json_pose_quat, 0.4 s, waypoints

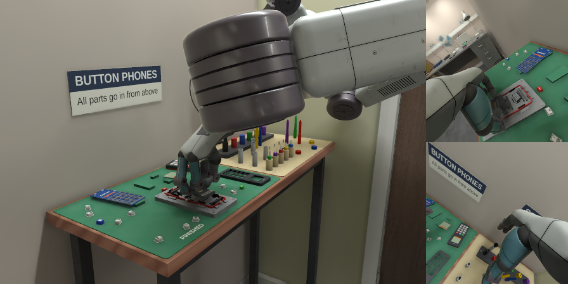R 711 -82 1058, 0 0 -100, 100 0 0, 119, tips 21 -14 152, 30 130 154, 6 130 155. L 650 257 833, 0 0 -100, -11 -99 0, 18, tips 24 -31 134, 26 -83 136, 9 -56 79. Camera 254 901 1146, 47 -84 -25, -87 -49 -1
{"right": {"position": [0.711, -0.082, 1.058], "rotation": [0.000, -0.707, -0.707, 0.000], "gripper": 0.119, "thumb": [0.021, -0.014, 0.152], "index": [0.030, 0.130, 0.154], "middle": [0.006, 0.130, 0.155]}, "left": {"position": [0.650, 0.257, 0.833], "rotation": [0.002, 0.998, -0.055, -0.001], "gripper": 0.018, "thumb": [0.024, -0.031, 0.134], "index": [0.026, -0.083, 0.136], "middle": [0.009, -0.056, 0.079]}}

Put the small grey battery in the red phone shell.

{"left": {"position": [0.648, 0.253, 0.824], "rotation": [0.001, 0.999, -0.038, -0.001], "gripper": 0.003, "thumb": [0.025, -0.044, 0.130], "index": [0.028, -0.069, 0.129], "middle": [0.009, -0.055, 0.079]}}
